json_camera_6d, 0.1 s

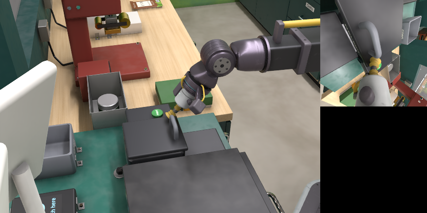R 20 32 911, -56 72 42, -81 -35 -47, 40. Camera 696, -3 -79 -61
{"arm": {"position": [0.020, 0.032, 0.911], "rotation": [0.191, 0.599, -0.778, -0.809, -0.353, -0.470], "gripper": 0.040}}

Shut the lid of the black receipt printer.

{"arm": {"position": [0.021, 0.040, 0.917], "rotation": [0.191, 0.599, -0.778, -0.813, -0.347, -0.467], "gripper": 0.040}}
